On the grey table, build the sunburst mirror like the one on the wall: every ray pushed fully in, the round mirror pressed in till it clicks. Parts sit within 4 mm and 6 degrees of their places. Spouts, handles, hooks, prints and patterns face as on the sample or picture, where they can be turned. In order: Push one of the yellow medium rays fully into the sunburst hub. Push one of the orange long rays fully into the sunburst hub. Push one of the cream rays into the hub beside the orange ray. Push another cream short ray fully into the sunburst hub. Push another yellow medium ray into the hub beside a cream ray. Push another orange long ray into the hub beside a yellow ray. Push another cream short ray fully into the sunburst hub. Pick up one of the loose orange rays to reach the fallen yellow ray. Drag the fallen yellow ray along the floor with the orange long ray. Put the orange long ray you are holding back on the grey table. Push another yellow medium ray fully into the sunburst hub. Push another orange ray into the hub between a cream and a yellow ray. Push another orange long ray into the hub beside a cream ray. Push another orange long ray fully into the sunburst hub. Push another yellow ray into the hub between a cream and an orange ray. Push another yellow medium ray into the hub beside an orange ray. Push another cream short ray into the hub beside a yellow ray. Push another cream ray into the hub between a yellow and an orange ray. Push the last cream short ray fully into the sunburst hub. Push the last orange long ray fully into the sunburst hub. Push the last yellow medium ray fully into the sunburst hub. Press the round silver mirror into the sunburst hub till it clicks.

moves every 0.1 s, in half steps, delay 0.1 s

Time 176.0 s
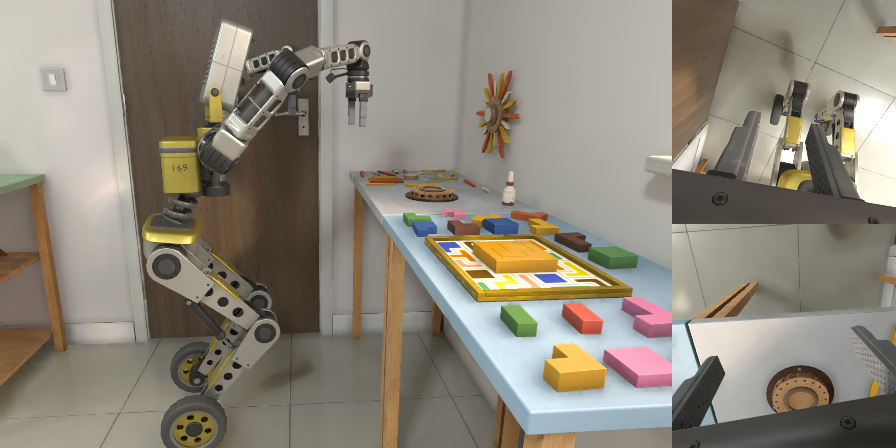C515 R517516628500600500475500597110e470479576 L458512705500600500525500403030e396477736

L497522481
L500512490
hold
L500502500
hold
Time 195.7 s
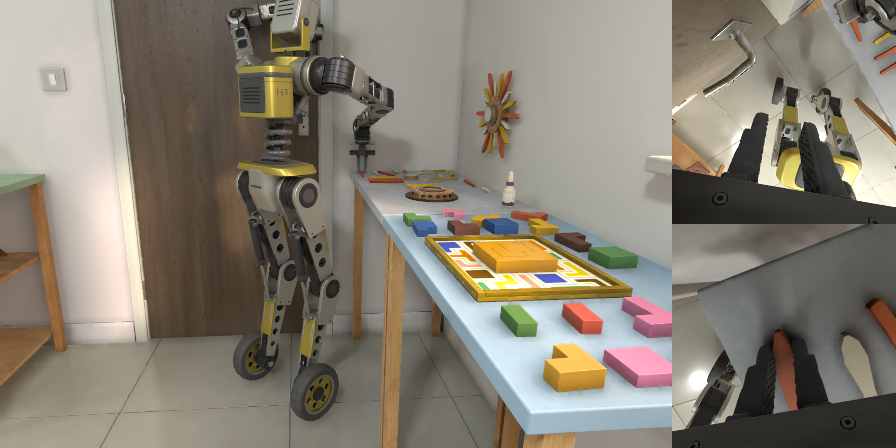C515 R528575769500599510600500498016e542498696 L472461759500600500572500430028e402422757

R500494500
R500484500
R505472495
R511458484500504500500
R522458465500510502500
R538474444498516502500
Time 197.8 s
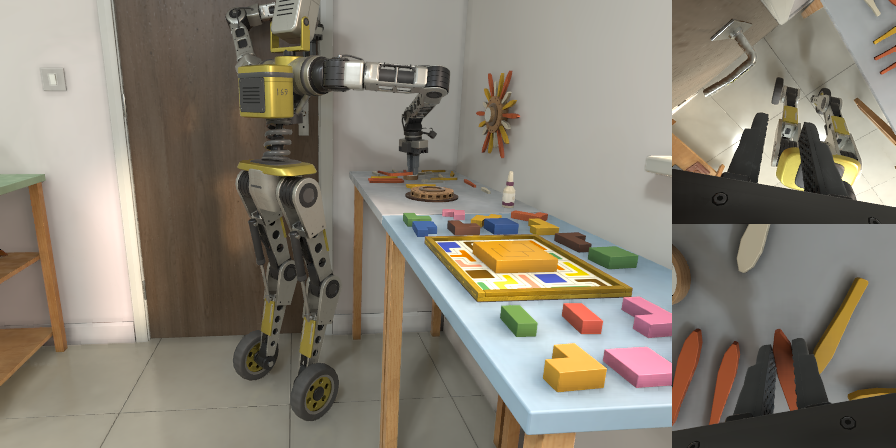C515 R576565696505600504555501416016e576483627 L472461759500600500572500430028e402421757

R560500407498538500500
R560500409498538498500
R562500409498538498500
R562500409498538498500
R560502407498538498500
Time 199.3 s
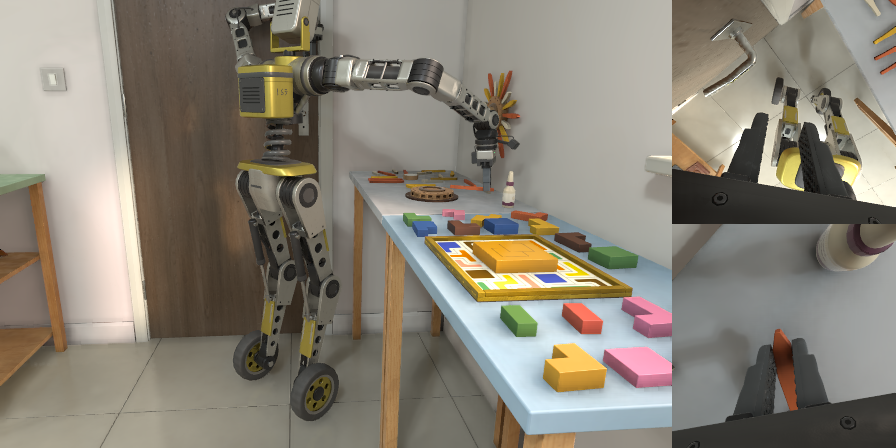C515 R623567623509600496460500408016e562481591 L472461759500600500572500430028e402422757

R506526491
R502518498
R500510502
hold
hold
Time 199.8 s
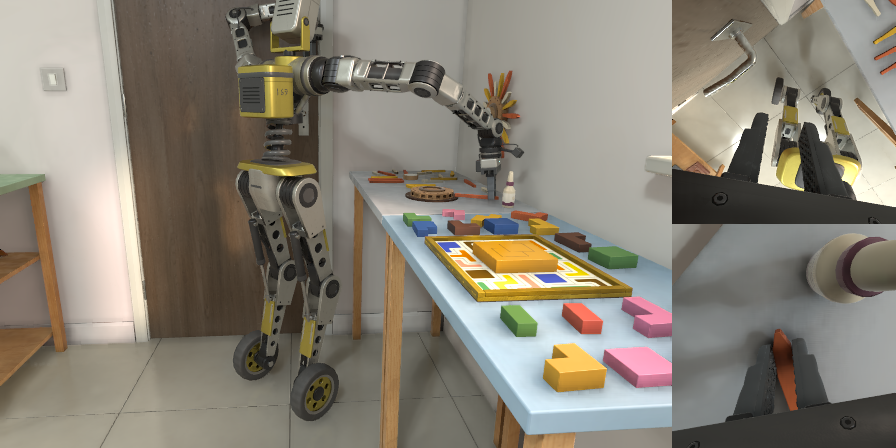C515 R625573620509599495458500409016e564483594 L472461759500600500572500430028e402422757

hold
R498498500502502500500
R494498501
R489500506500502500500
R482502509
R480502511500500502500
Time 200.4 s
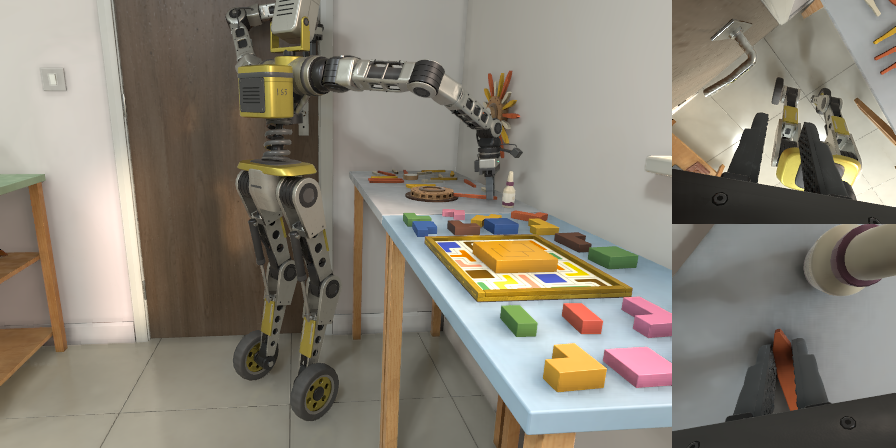C515 R624573620509599496457500410016e563483593 L472461759500600500572500430028e402421757

R478502512
R471502515501500504500
R472500511
R474500512
R473502514
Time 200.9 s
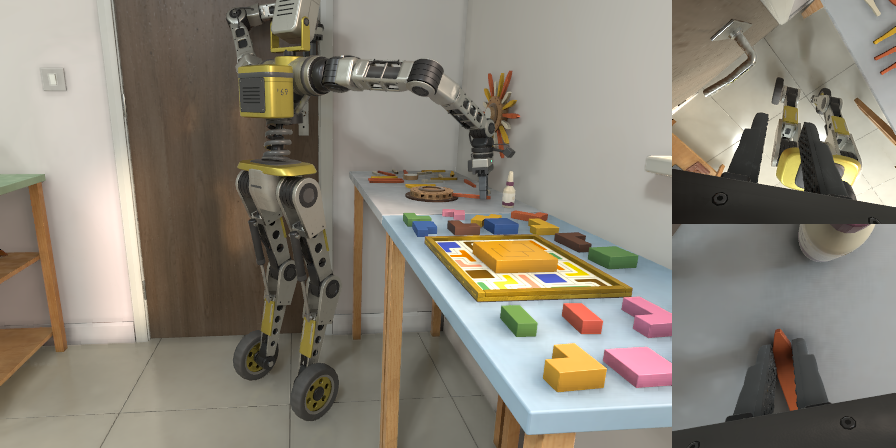C515 R619573623509599495456500410016e562482591 L472461759500600500572500430028e402421757

R473502516501498504500
R471504517503498507500
R469504517503498509500
R469504517
hold
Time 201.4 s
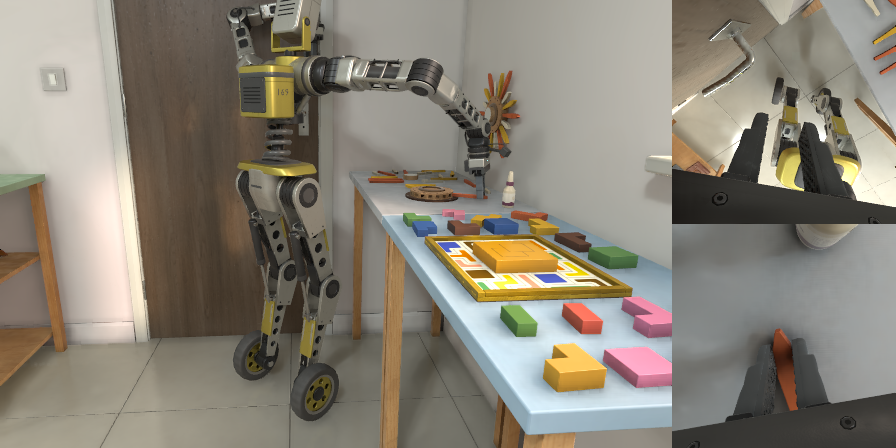C515 R618573623511599495456501410016e561481589 L473461759500600500572500430028e402421757

hold
R484502510501500506500
R495500503500500502510
R498500502500500500508
hold
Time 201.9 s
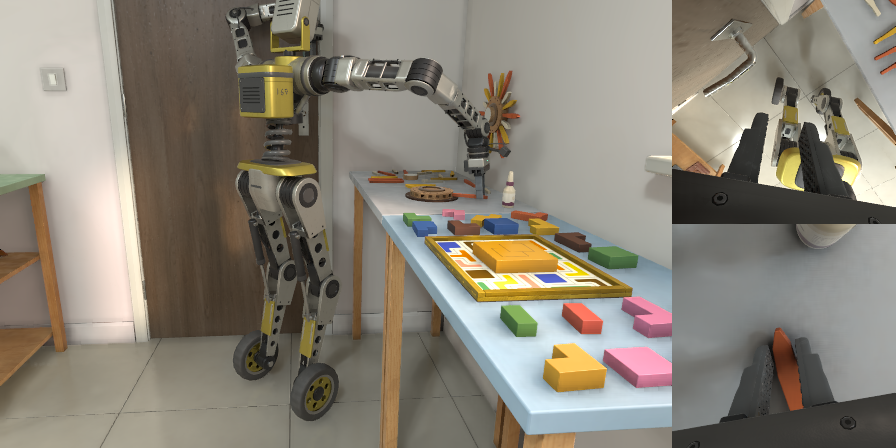C515 R617573624511599495456500410024e561482590 L472461760500600500572500430028e402421757

hold
R500500498
R500490500
R500480502
R496470512
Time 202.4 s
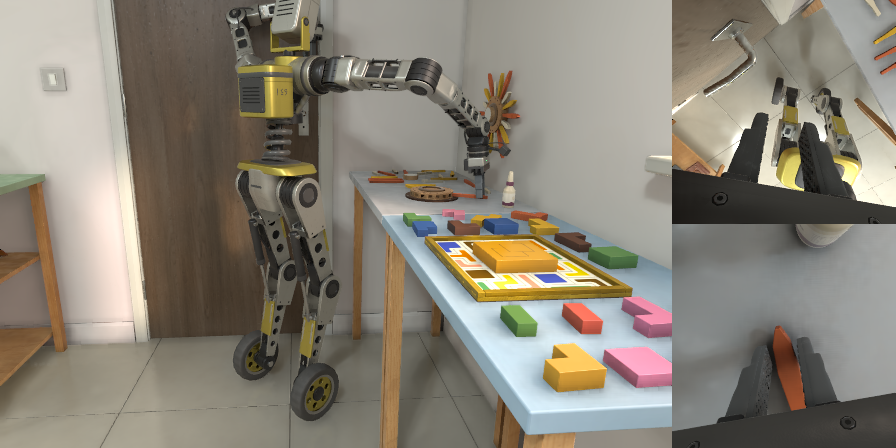C515 R617571624511599495456500410024e561481589 L472461760500600500572500430028e402422757

R491466529500498500508
R482474556502494502500
R475488579501492504500
R470496596499490504500
R466500604499488504500
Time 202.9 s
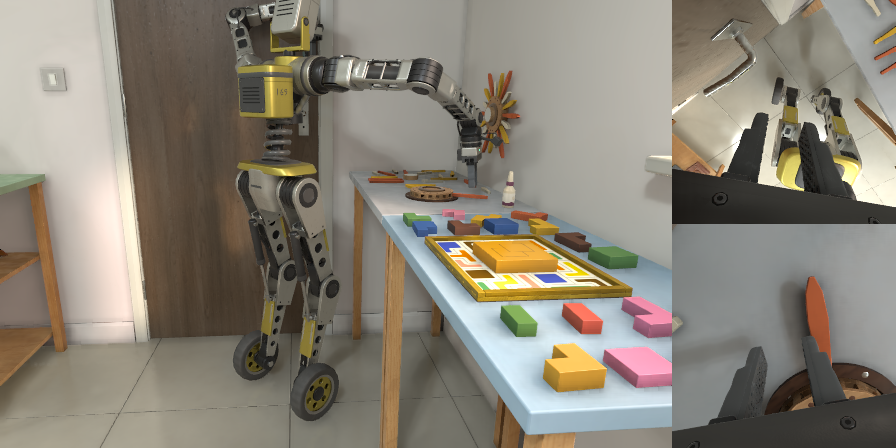C515 R613565637509599496460500408032e562481591 L472461759500600500572500430028e402421757

R464500605501486504500
R462502605501486504500e533506558
R464502605501486504500
R466498608501486506500
R464500605501484506500
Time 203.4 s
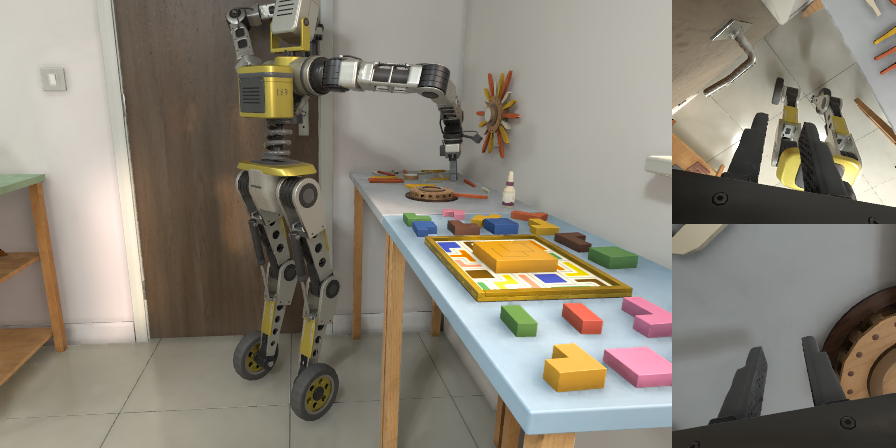C515 R603566666506600497472499404032e570484605 L472461759500600500572500430028e402422757

R464500605501484504500
R464500605501486504500
R464502605503486505500
R464504605503486505500
R467508600502488502500
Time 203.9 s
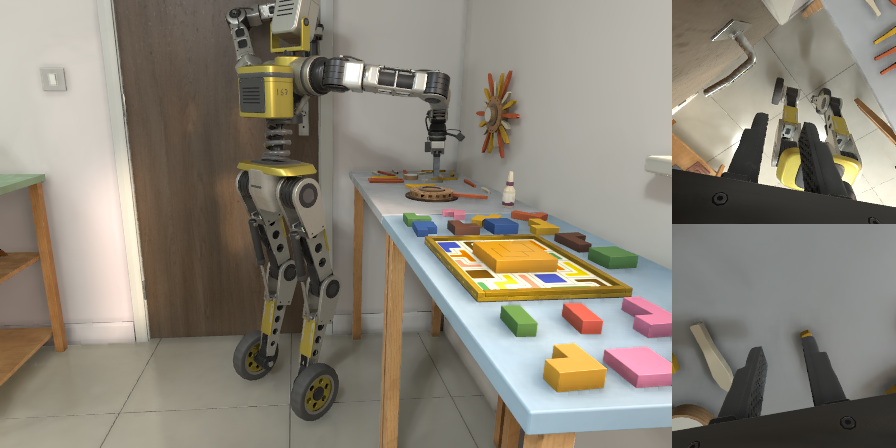C515 R594566695502600499486499401032e576487627 L472461759500600500572500430028e402422757

R472516584502492502500e497510581
R479520565502496502500
R487516538
R495510517500498500500
hold
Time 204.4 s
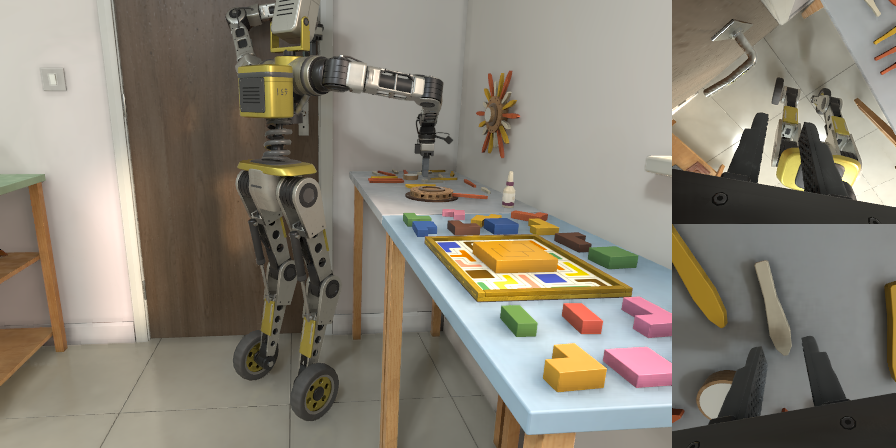C515 R588570713500600500492500400032e575491646 L472461760500600500572500430028e402421757

hold
hold
hold
R498514498
R494526497
R494526497
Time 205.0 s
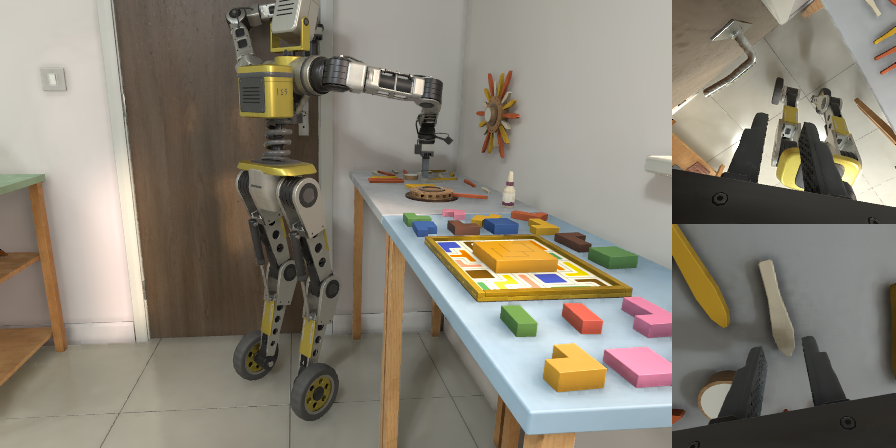C515 R588571713500600500492500400032e575491647 L472461759500600500572500430028e402421757

R498516500
R500508500
hold
hold
R500500500500500500468
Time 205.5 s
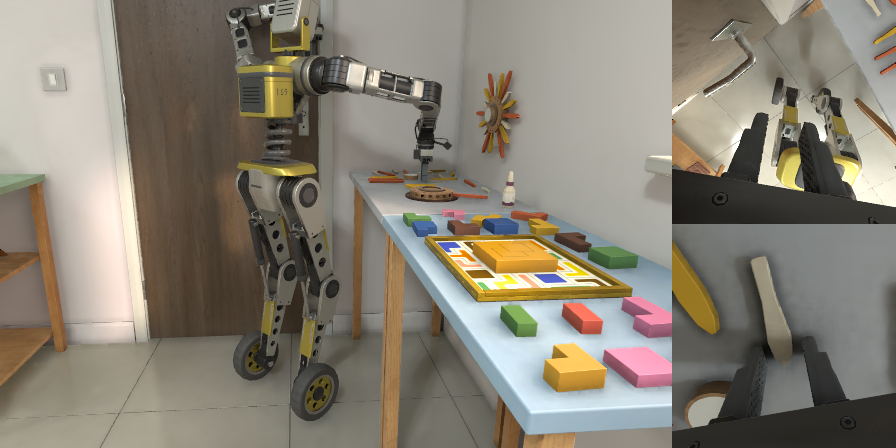C515 R587575713500600500492500400032e575493647 L472461759500600500572500430028e402421757

hold
hold
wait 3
R500498500
R500490500
R500478500
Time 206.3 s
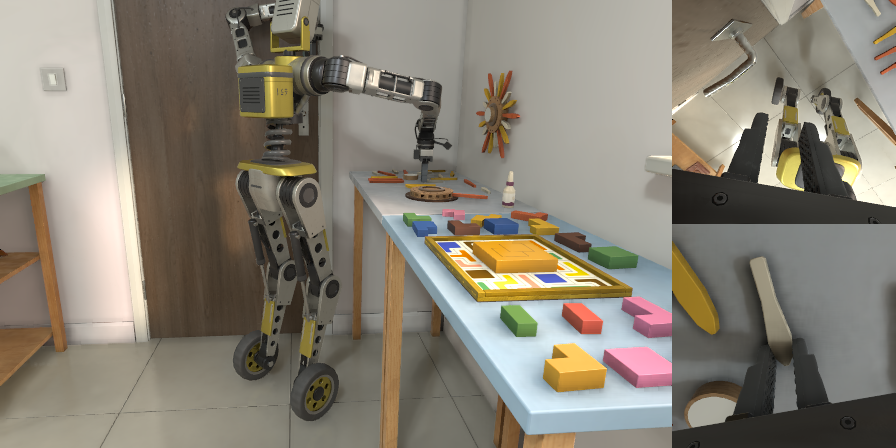C515 R587575713500600500492500400016e575493647 L472461759500600500572500430028e402421757

R501464496500494500500
R502456490500488500500
R505466483500480500500
R506480475500470500500
R508494463500464500500
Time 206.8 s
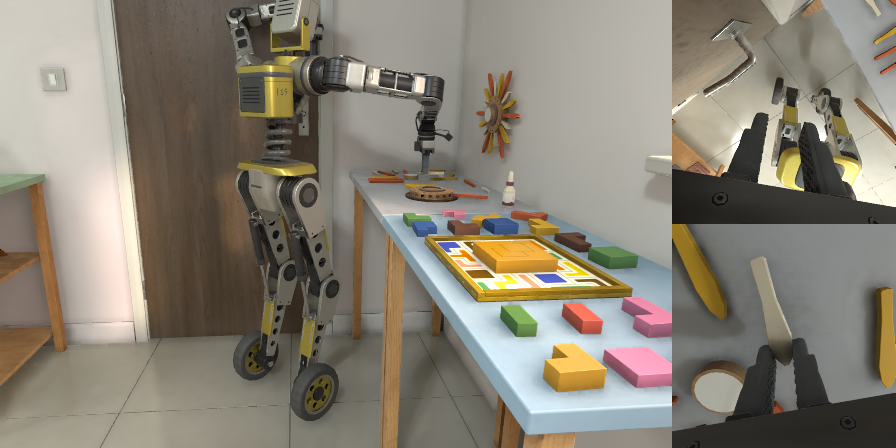C515 R588566711500600500501500400016e576489643 L472461759500600500572500430028e402421757

R510498453500464500500
R511500447500462500500
R512500443500462500500
R512500441500462502500
R512500441500462502500
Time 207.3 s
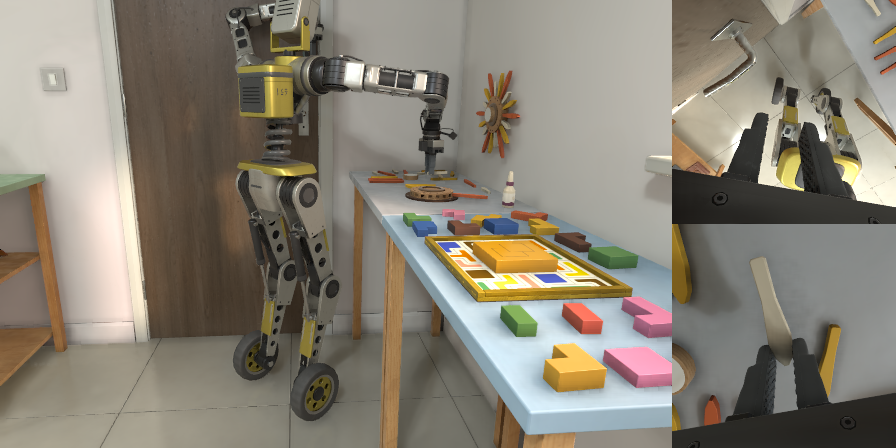C515 R590565698500600500535500406016e576487631 L472461759500600500572500430028e402421757

R512500441500462500500
R514502441500462500500
R514502441500462500500
R512500441500464500500
R512500441500462500500
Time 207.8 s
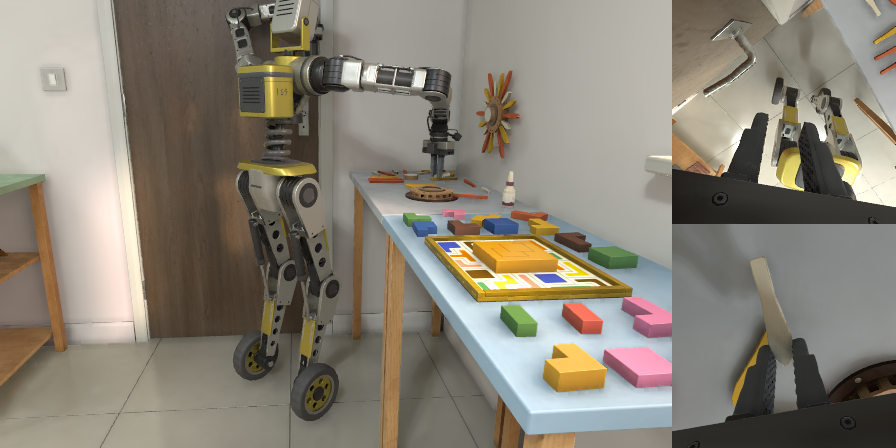C515 R594565682500600500566500425016e574486617 L472461759500600500572500430028e402421757

R514500441498462500500
R512500441498462500500
R512500441500462500500
R514500441500462500500
R514500441500462500500
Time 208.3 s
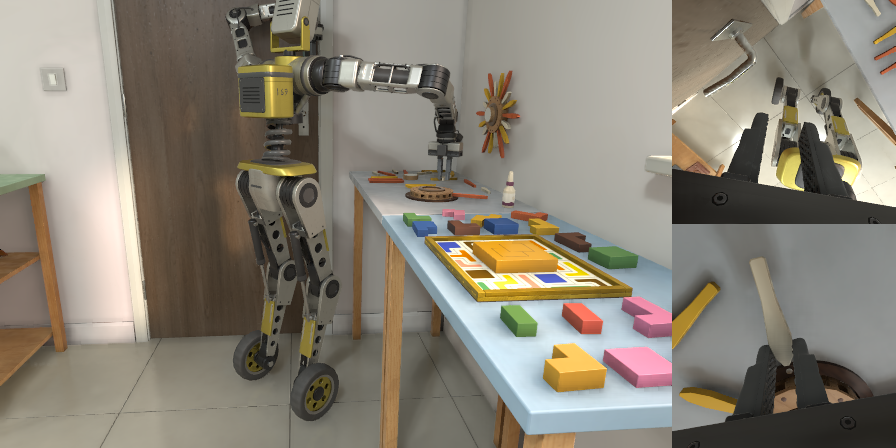C515 R597565666500600500588500453016e570484605 L472461759500600500572500430028e402421757

R512500441500462500500
R512500441500462500500
R512500443500462500500
R514500443500462500500
R514500441500462500500
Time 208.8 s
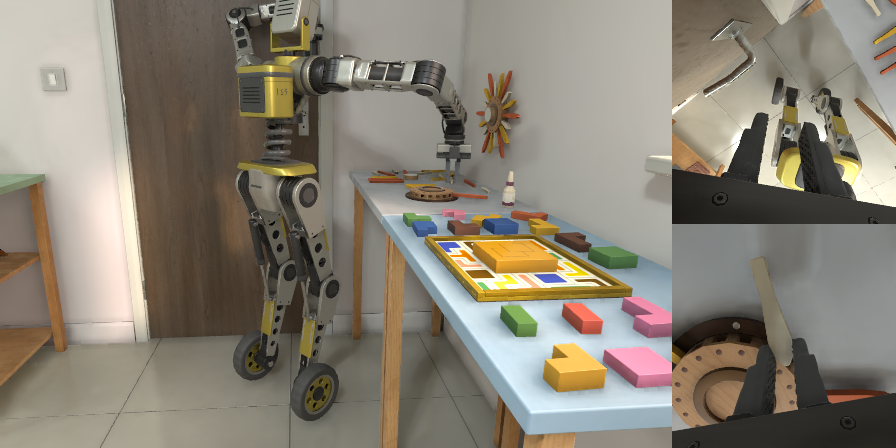C515 R600565650500600500599500487016e564482594 L472461759500600500572500430028e402421757

R514500441500462500500
R512500441500462500500
R512500441500462500500
R512500441500462500500
R514500441500462500500
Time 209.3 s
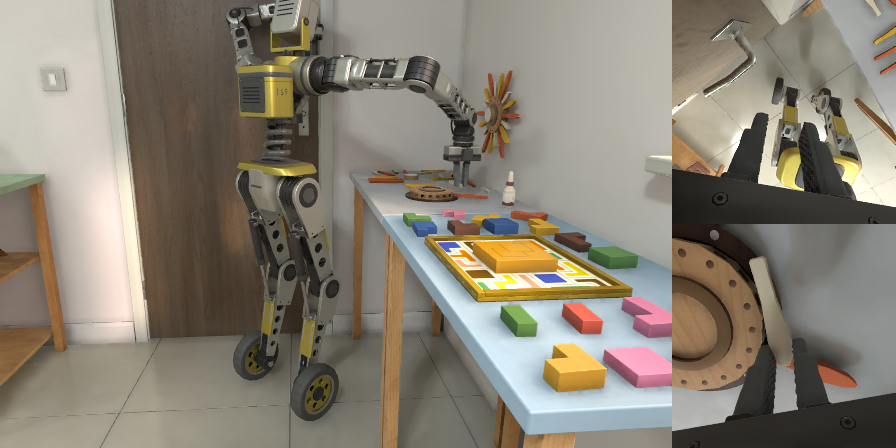C515 R604565634500600500597500522016e558480586 L472461759500600500572500430028e402421757

R514500443498462500500
R511500445498462500500
R510500451500462500500
R509504459500462500500
R507512471500468500500
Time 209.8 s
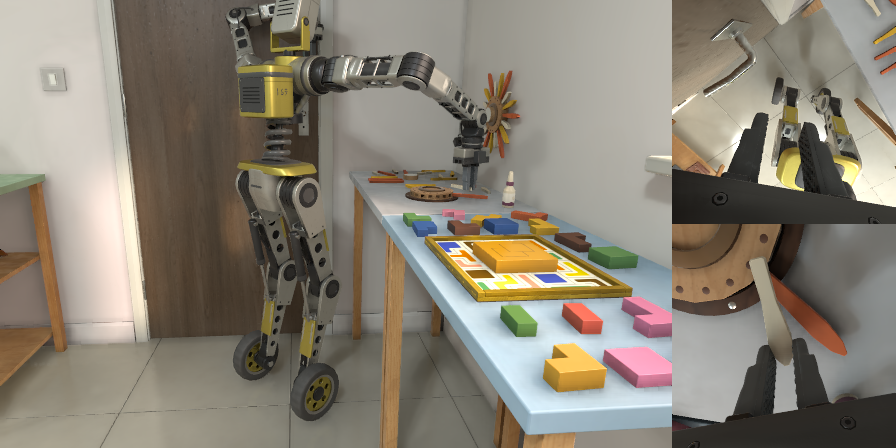C515 R607565619500600500583500555016e554478582 L472461759500600500572500430028e402421757

R504518478500474500500
R502524486500484500500
R501528494500492500500
R502522500
R500514500
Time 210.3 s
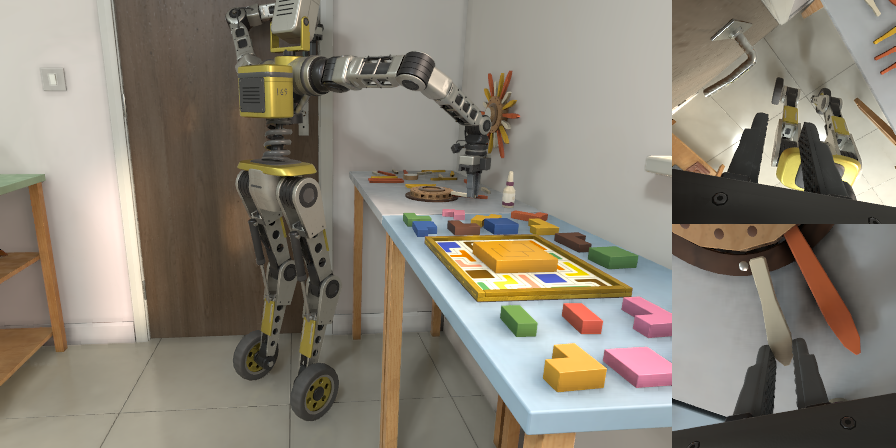C515 R608571614500600500570500571016e554478582 L472461759500600500572500430028e402421757

hold
R500502500
hold
hold
R495500503500502500500
R493500507500504500500
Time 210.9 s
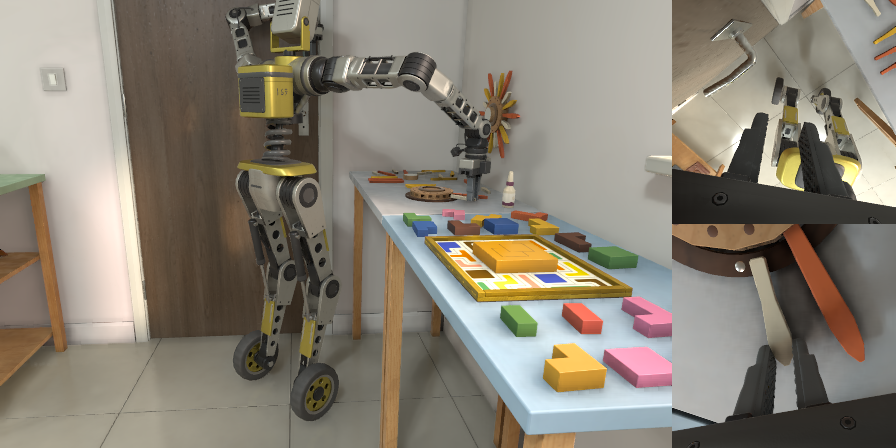C515 R608573614500600500570500571016e555479583 L472461759500600500572500430028e402421757

R490500511
R487500516502500502500
R485500518
R480500523
R478498525
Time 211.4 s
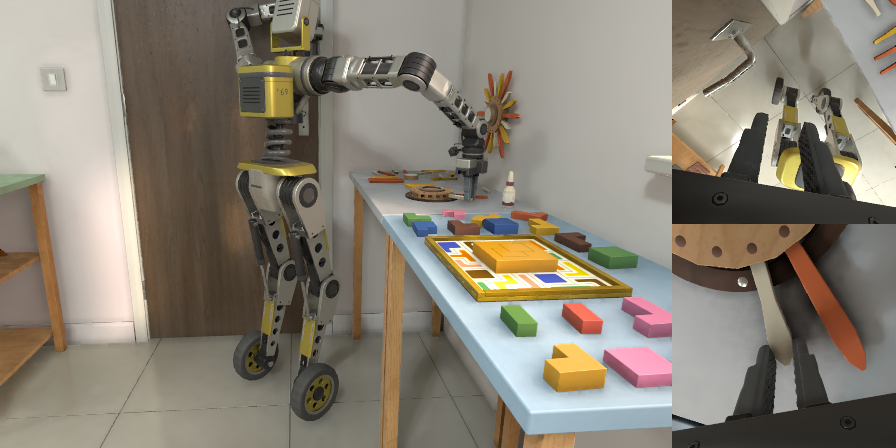C515 R606573616500600500572500570016e555479583 L472461759500600500572500430028e402421757

R478500525
R477500527
R477500527
R477500529503500505500
R474500532
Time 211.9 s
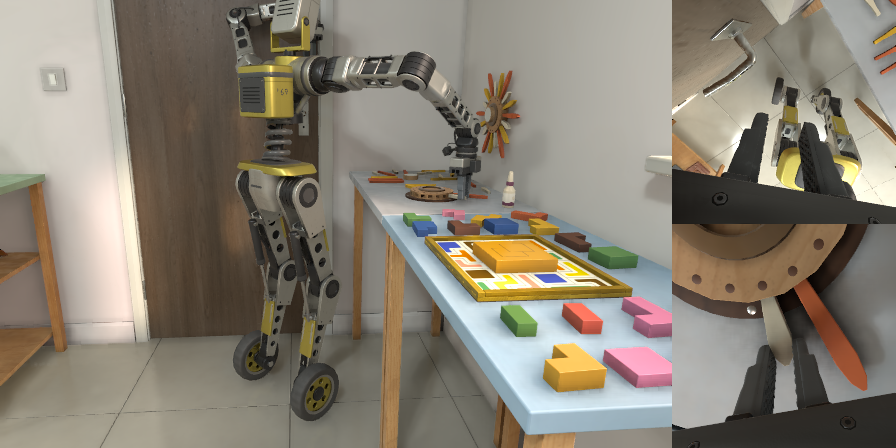C515 R602573620501600499572500570016e554478582 L472461759500600500572500430028e402421757

R474500534507498507500
hold
hold
R487502518503500505500
R497502506502500502510
